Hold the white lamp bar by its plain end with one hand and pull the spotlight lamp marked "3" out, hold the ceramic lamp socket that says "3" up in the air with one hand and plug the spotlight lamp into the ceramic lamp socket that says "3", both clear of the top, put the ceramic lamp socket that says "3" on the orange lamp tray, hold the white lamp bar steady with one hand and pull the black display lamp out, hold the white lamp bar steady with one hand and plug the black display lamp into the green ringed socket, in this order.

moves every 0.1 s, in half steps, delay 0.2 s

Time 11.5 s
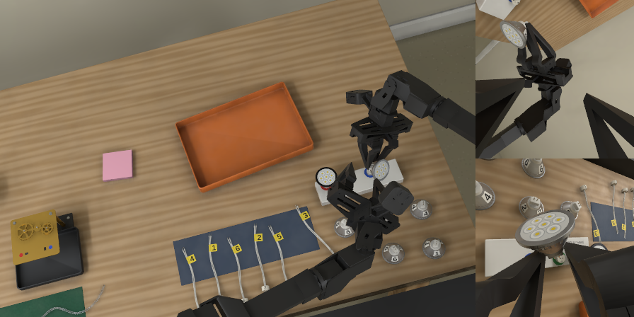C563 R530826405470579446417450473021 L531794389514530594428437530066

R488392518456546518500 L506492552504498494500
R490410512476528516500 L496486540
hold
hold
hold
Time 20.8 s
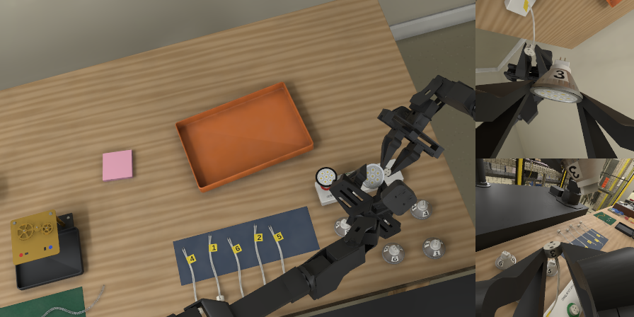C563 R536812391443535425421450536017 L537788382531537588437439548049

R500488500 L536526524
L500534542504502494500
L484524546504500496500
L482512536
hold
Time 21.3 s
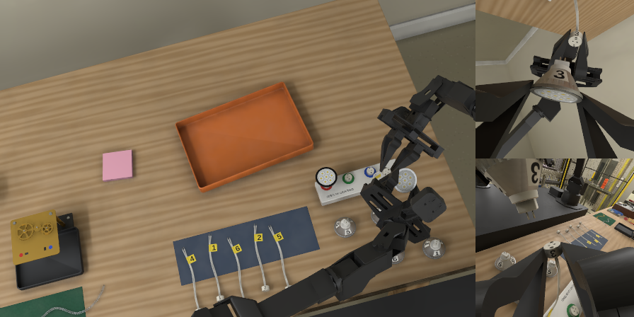C563 R536812391443535425422450537017 L547795384536535586437441550049

L498486506
hold
hold
hold
hold
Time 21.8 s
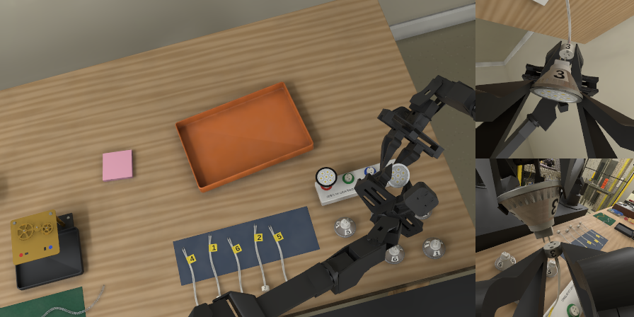C563 R536812391443535425421450537017 L545797387535535587437440550049

hold
hold
hold
hold
hold
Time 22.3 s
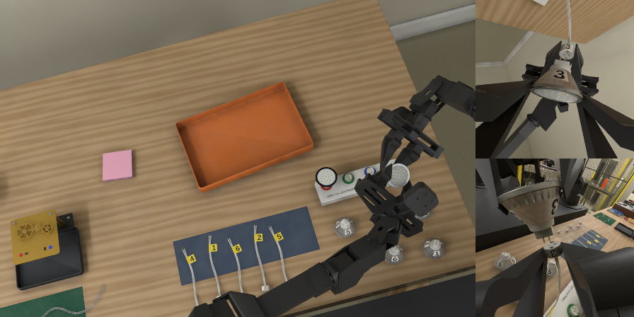C563 R536812391443535425421450537017 L545797387535535587437440550049

L498464500504502494500
L496450500506502492500
L494446500
L490444502508502492500
hold
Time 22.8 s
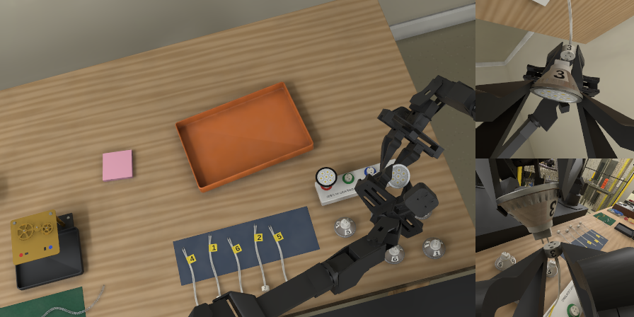C563 R536812391443535425421450537017 L545798386536536586438440551049

L490444504
L492460506506502494500
L494474510504500496500
L490478512
L488480514502498496500
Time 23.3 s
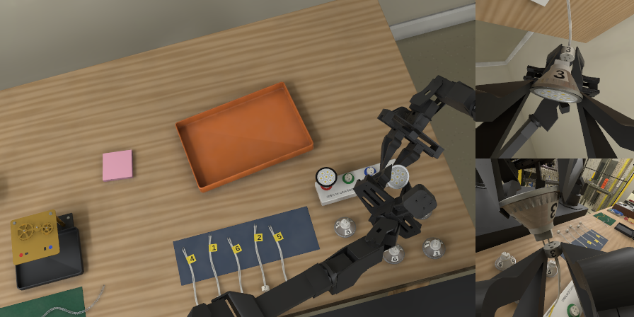C563 R536812391443535425421450537017 L545798386537535586439439551049

hold
hold
L494456500504498492500
L500434492506498488500
L496434496
L490438502506498492500
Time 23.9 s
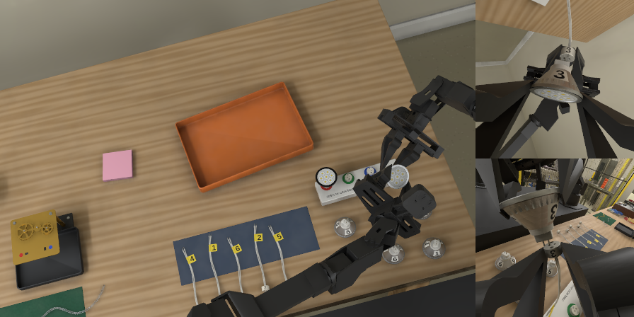C563 R536812391443535425421450537017 L545799386537535586438440551049

L490440504506500492500
L490442506
L488444506
L488446506
L490460508504500494500
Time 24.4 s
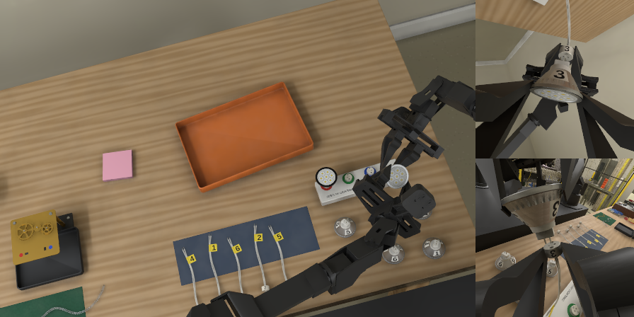C563 R536812391443534425421450537017 L545798387537534586438440551049

L492472510504500496500
L490476512
L486480516502498496500
hold
hold
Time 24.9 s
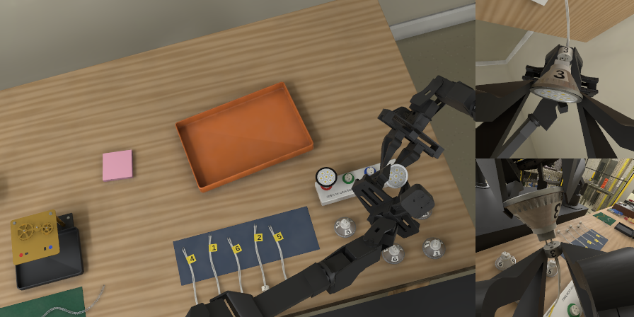C563 R536812391443535425421450537017 L545798387538534586439439551049

R498484498 L486472520502496496500
R498482498 L486464522504494496500
R498482496 L484462526
R498480496 L482460530504492494500
hold
hold
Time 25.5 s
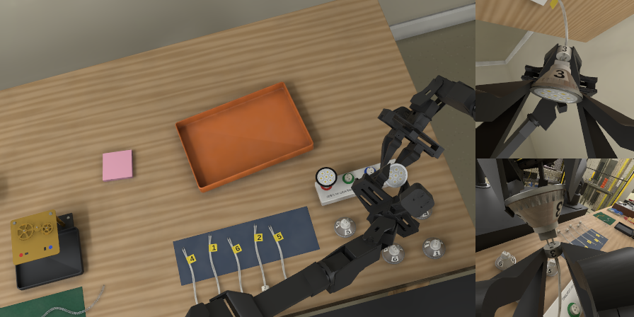C563 R536812391443534426422450537017 L544798387537535586438440551049

hold
hold
hold
hold
hold
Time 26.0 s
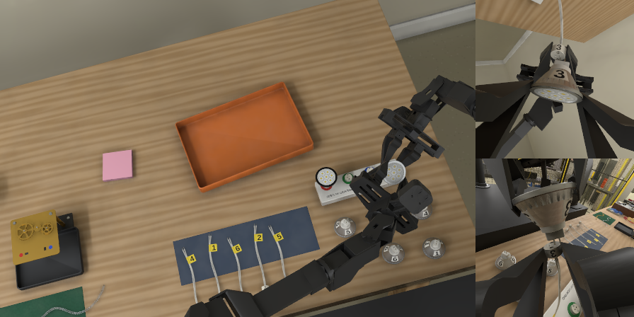C563 R536812391443534426422450537017 L544797388536534587438440550049

hold
hold
hold
hold
hold
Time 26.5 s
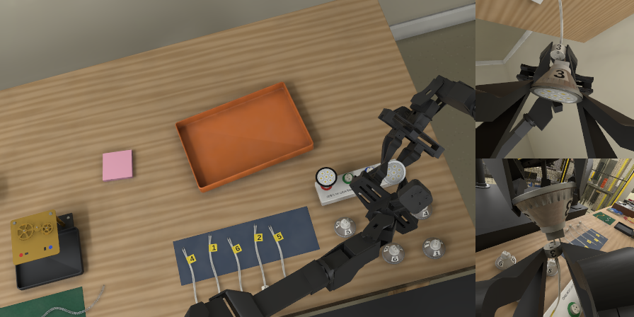C563 R536812391443534426422450537017 L544797388536534587438440550049

hold
hold
hold
hold
hold
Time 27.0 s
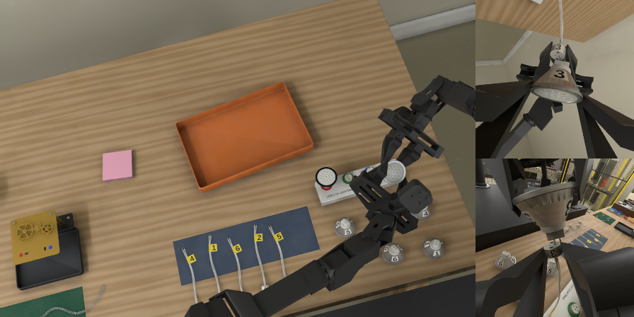C563 R536812391443534426422450537017 L544797388536534587438440550049

hold
hold
hold
hold
L500462502502498496500
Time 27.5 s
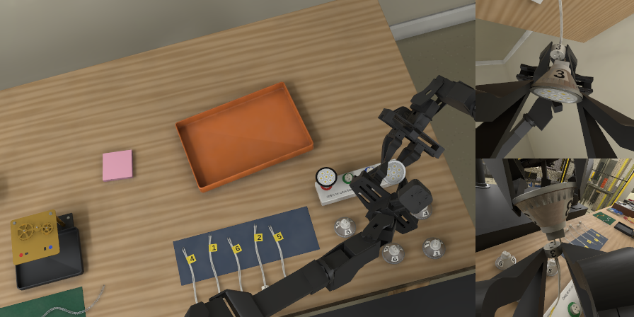C563 R536812391443534426422451537017 L543797388536534587438440550049

R496480494502498506500 L508454492
L512456488
L514460486
R496480494502498504500 L514470486
L510478490
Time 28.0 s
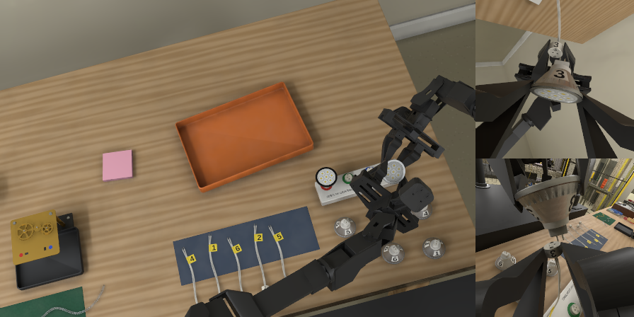C563 R536812391443534425422450537017 L544796388535535587437440549049

L508482494
L504486496502500496500
L498490502
L492490510502500498500
L488492516502498498500
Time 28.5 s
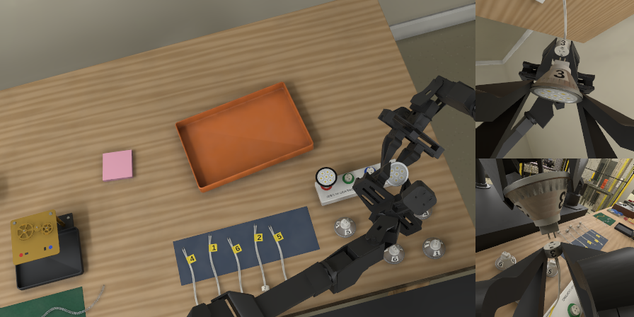C563 R536812391443534425422450537017 L544796387535535587437440549049

L486490520
L486488518502496498500
L490486514
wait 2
L498456502504500496500
L504434490506502492500
L506440488504502492500
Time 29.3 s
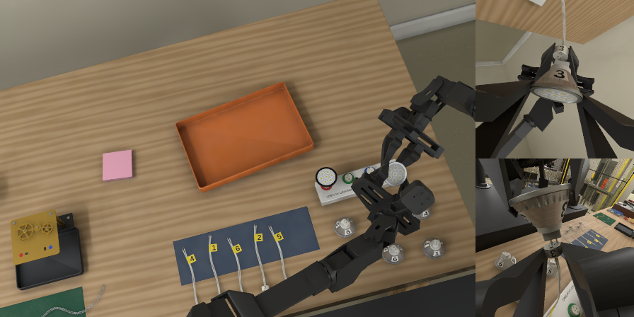C563 R536812391443534425422450537017 L544798388535535587437440550049

L508452490504502494500
L508460492
L508464494504502494500
L508468494504500494500
L506470496
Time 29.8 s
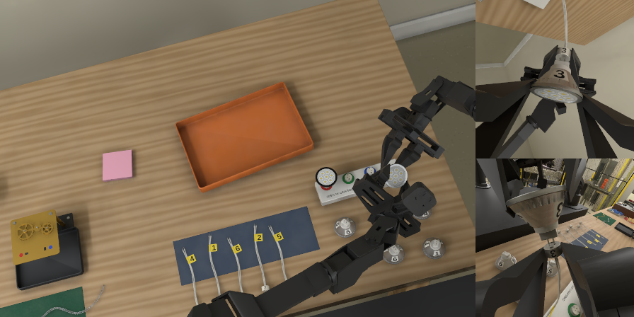C563 R536812391443534425422450537017 L544798387535536586438440550049

L502474502
L498478510504498496500
L494480516
L490482518
L488480518502496496500
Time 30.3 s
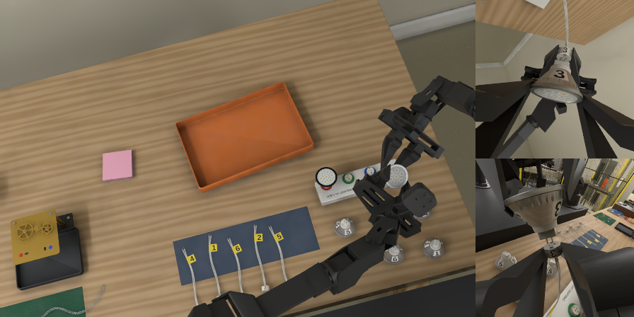C563 R536812391443534425421450537017 L544799387535536587438440550049

hold
L488480518502496496500
hold
hold
L486478520
L486478522
L484476524
L482474526504494494500
hold
L482474526
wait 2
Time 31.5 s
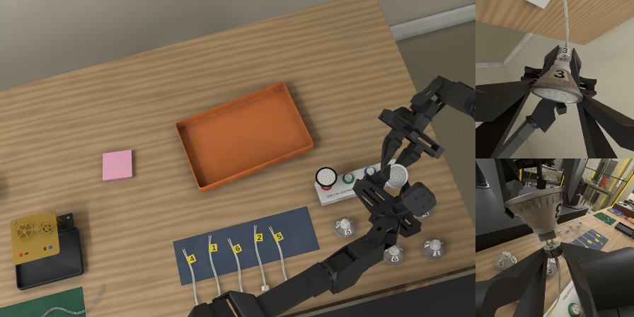C563 R536812391443534425421450537017 L544798387535536587437440550049

hold
hold
hold
hold
hold
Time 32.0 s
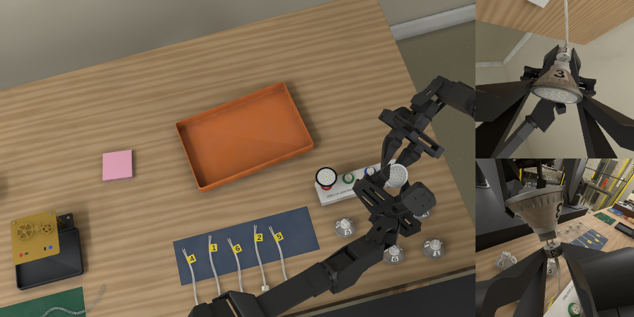C563 R536812391443534425421450537017 L544798387535535587437440550049

hold
hold
L480478528502494498500
R496476496502498506500 L478478530502492498500
L474482534500492498500
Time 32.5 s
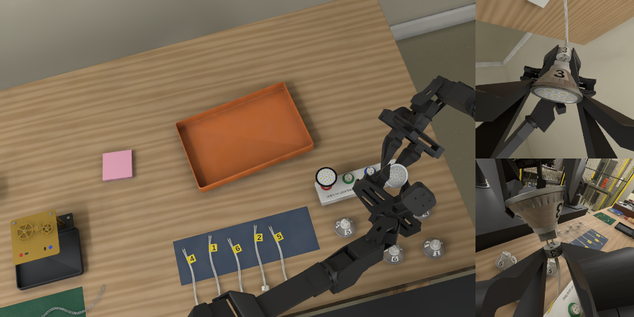C563 R536812391443534425421450537017 L544798387535535587437440550049

R496474494 L472484536500490498500
L472486536
hold
hold
hold
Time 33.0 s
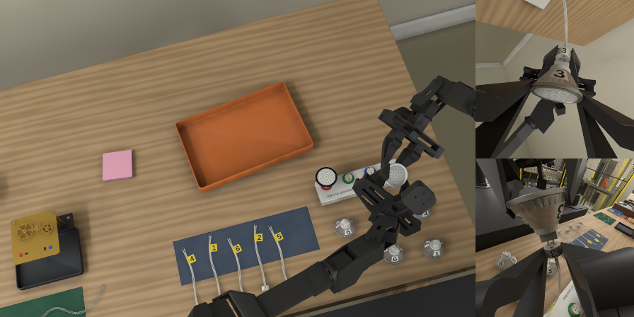C563 R536812391443534425421450537017 L544799387534536587437441550049

hold
hold
hold
hold
hold
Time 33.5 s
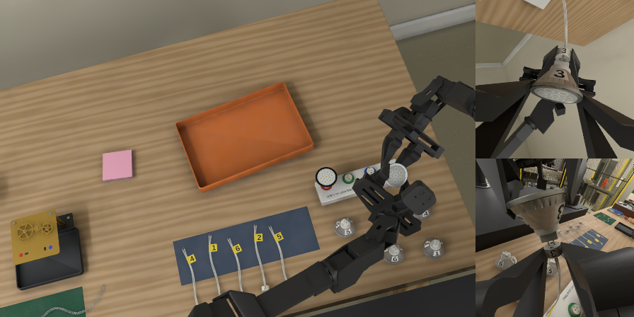C563 R536812391443534425421450537017 L544799387534536587437441550049

hold
hold
R494468490502496508500 L466494540500490500500
R492464488 L460504546
R490460484500494510500 L452512552498488502500
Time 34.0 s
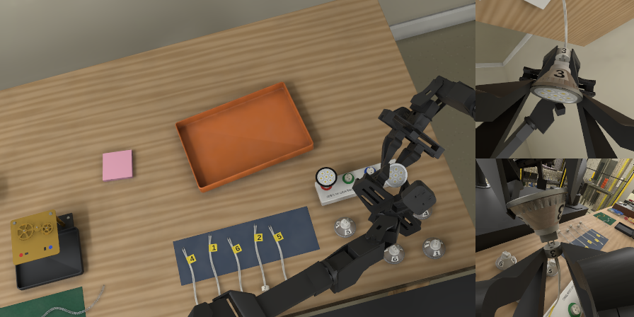C563 R536812391443534425421450537017 L544799387534536587437441550049

R488456480 L445520560498486502500
R490448478494496502500 L441524561496484502500
R490442476490500498500 L437526565
R488444478498496506500
R484446480508488522500 L437528565496482504500
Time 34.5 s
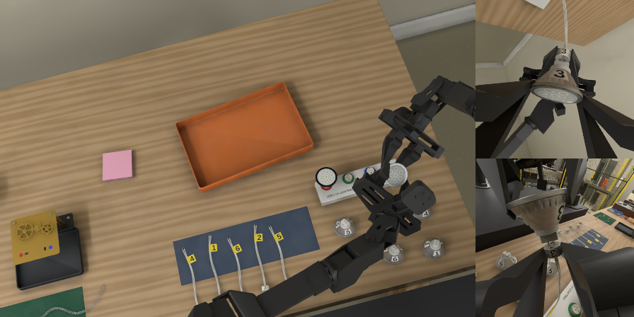C563 R536812391443534425421453539017 L544799388535536587437441550049

R484448480518484532500
R484446478520482536500 L437528565
R486444476510488522500
R488442474496496504500
R490440474486502492500
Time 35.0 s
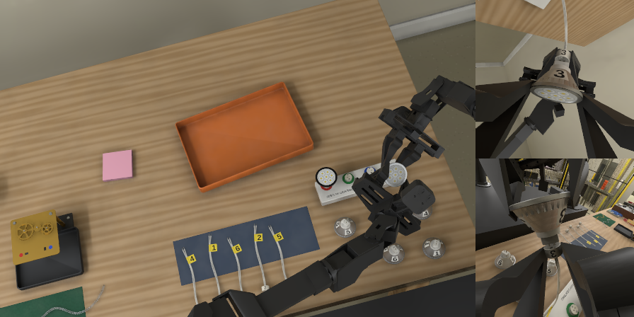C563 R536812391443534425423446534017 L544799388535536586437441550049

R490440474486502490500
R488442476496496504500
R486444480508488520500
R484446480518484532500
R484448480520482536500
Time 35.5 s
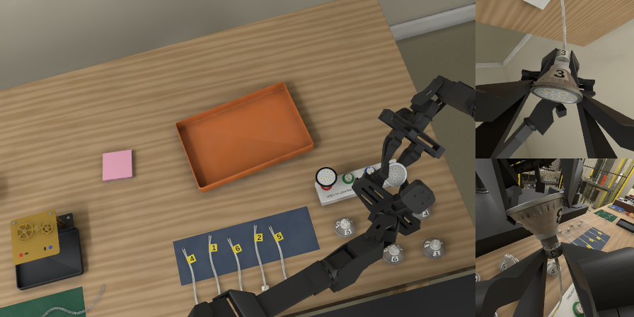C563 R536812391443534425420455540017 L544799388534536587437441550049

R486446478510488522500
R490444476498496506500
R492442476490502494500
R492442476488502492500
R488442478498496504500
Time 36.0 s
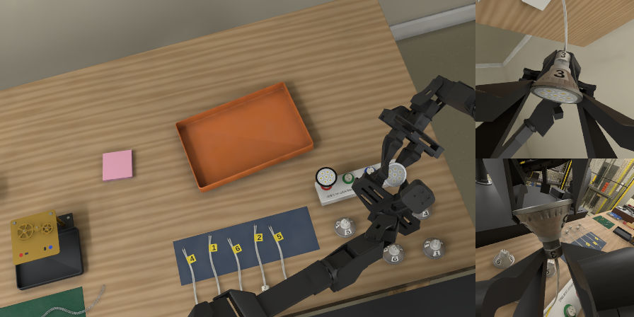C563 R536812391443534425422448536017 L544800388534537587437441550049

R486444482508492518500
R486444482512490522500
hold
hold
hold
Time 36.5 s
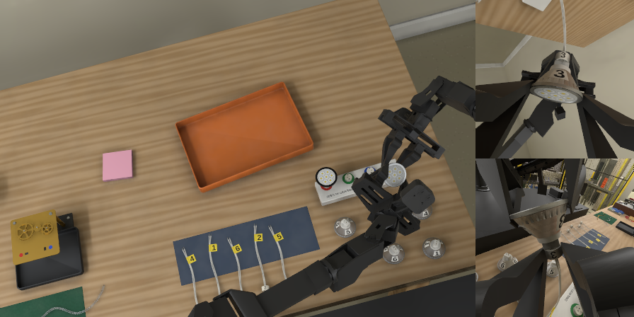C563 R536812391443534425421451537017 L544800388534537587437441550049

hold
hold
R488452488506494512500 L456508550498488500500
R490460494506496510500 L470494536500492500500
R492466500506498508500 L482482524502494498500
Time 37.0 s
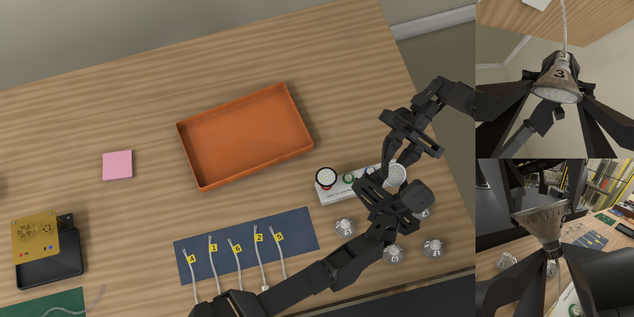C563 R536812391443534425421450537017 L544800388534537587437441550049

R494472504506500506500 L494472512502498496500
R496476508506502506500 L502464504504500494500
R498480510506502504500 L508458496504502492500
L510458494
L508458496
R498478508 L504464502504500494500
R496474506506500506500 L498470508504498494500
R496474504 L496470510
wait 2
R496474504506500506517
hold
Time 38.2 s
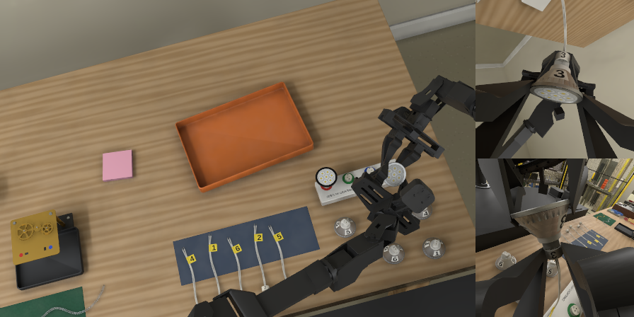C563 R536812391443534425422450537017 L544800388534537587437441550049

hold
hold
R504472512
R518470530504500504500
R528464548518496512500
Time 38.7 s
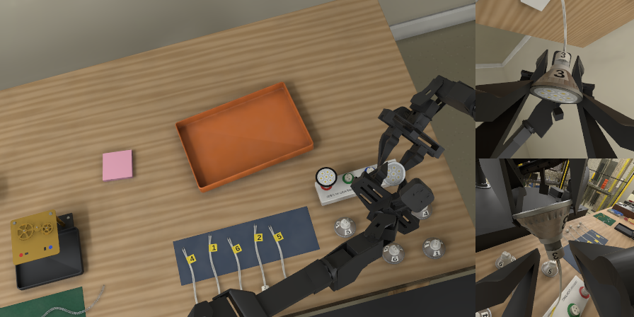C563 R536812391443534425422450537034 L544800389534537587437441550049

R533462564544492524500
R523476558570484539500 L494456506500494488500
R506496538588474549500 L486428506496488476500
R490506520600466553500 L468432524486472458500
R482514512604460553500 L444460556475456442500
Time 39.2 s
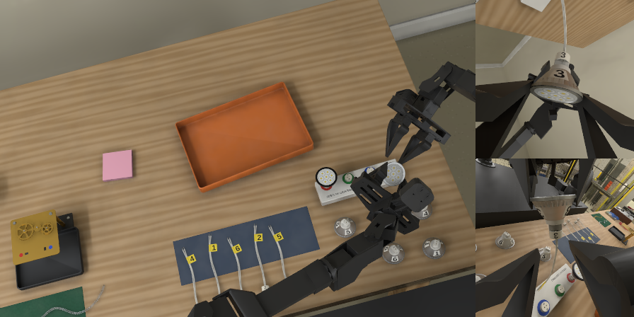C563 R541812400443545431429431514034 L543800389533538587435443550049

R482524510604456549500 L419486587465442428500
R486526512602450545500 L399506609459434422500
R490528516602446541506 L391522615455430418500
R494530520602442537500 L391526609455430416500
R496532520602438533511 L393520601455428414500
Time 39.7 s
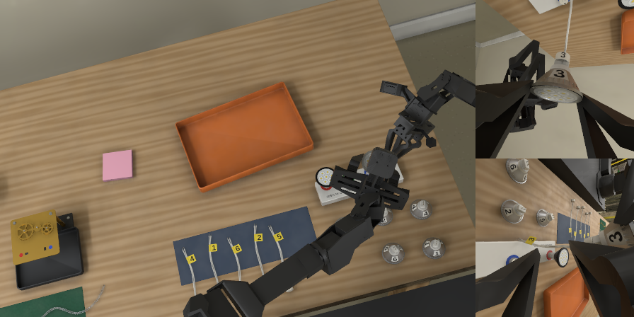C563 R539823403443566451462426444039 L529804402519549585405489528049

R498534520600434529500 L391516595457426412500
R500532520596434525511 L387514593459422410500
R500528522590436521500 L385514591461418406500
R500520520578444517505 L385512587461416406500
R498508516562456515500 L387506585463416404500
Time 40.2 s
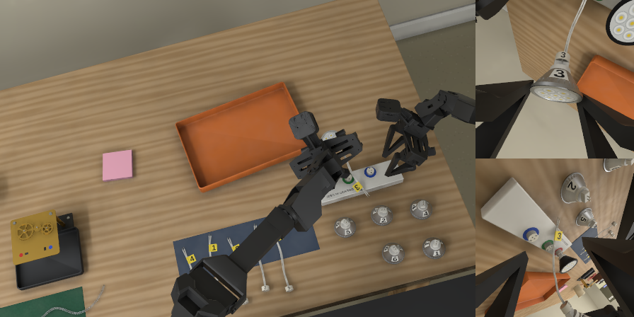C563 R540835406447581473510475404061 L507814420511567574415545472049

R498496512544470510500 L389498581463416406500
R494482508528484508500 L389492577465414406500
L389488573467414406500
R492468504 L389484573467414404500
L387478571469416406500
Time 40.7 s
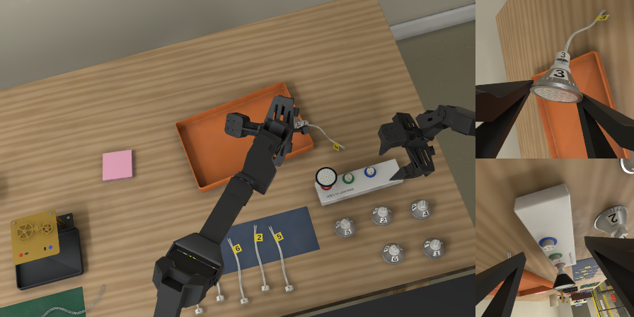C563 R541841408448584485530501405066 L484821434516578560486562423049

L387474569469416406500
L387480561467418412500
L388498547463422422500
L396522527459436442500
L410546505458456468500
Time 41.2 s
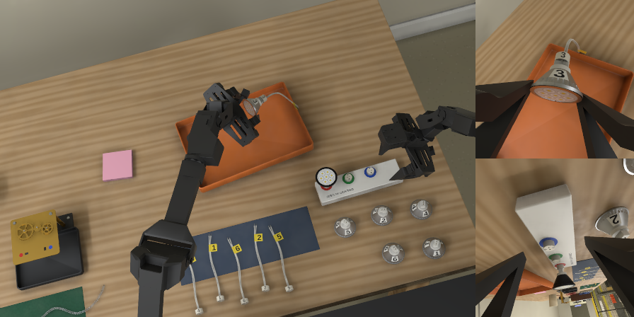C563 R541841408448584485531502405066 L462824445530579553563525426049

L428562485458478490500
L446570470460492502500
L458560466468500506500
L466536472482502506500
L472514480494502502500
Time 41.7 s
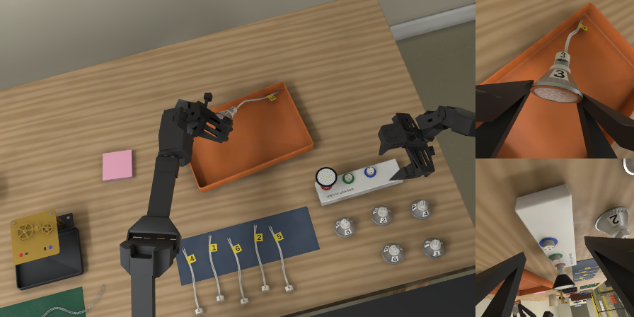C563 R541841408448584485531502405066 L447841441530590532577496437049

L476510484
L482494492
L490466504510500498500
hold
hold
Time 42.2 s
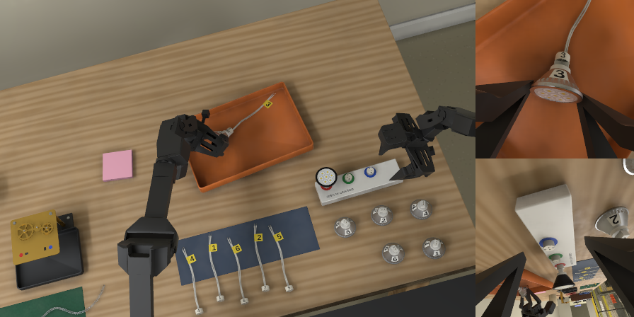C563 R541841408448584485531502405066 L444850436530592526577493436049

L492458510506500500518
hold
hold
hold
R490470504 L494450516
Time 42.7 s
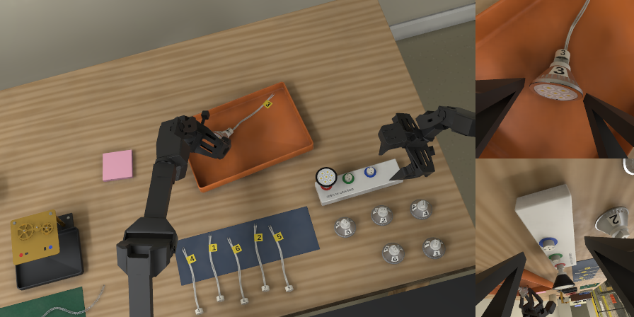C563 R541841408448584485531502405066 L443851435529592525576493436066

R476488502504500506500 L490422512512498498500
R462508502502500508500 L488386508514500498500
R450528496 L494340506518510500500
R444536494500498506500 L508314502524524502500
R448528496 L536338494534556506500
R454518498 L562370489544586510500
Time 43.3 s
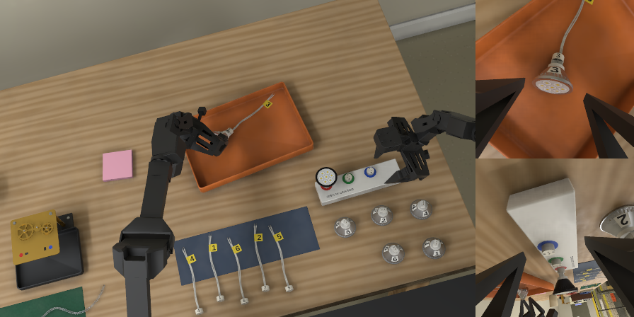C563 R536847407447583484530501405066 L442840434530592525573495432066

R466504502 L588402481552608512500
L602426473552616514500
L604432471556618514500
R484480510504500506460 L600430471558618515500
R486480508504500506460 L596432471562616515500
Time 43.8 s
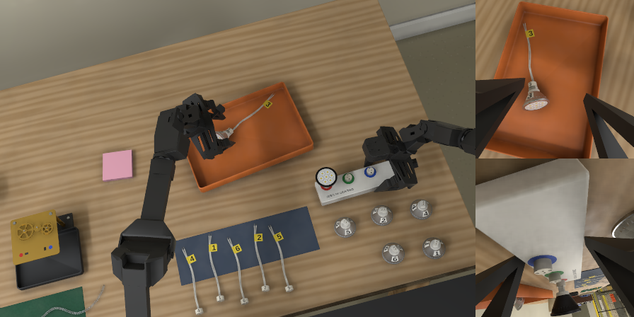C563 R532852406447583483531500405066 L456829430539588525511523403066

R486480508504500506490 L592434469564614513500
R486480508504500506490 L592438467568614511500
R488482506504500504490 L590440465568612511500
R498496500502498500500 L586444465572612509500
R508512494500498496500 L584446463574610509500
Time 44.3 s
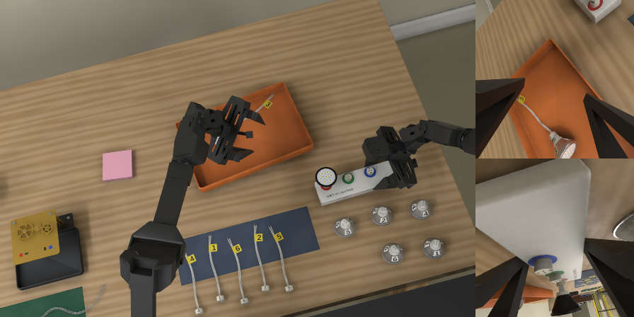C563 R532852406447583483531501405056 L473826424550584522437552442066

R514522490498496492500 L584450461576608507500
R518532486496496490500 L584454461578606507500
R518534486 L584456457580604505500
L582458453580604505500
L578462451582602503500
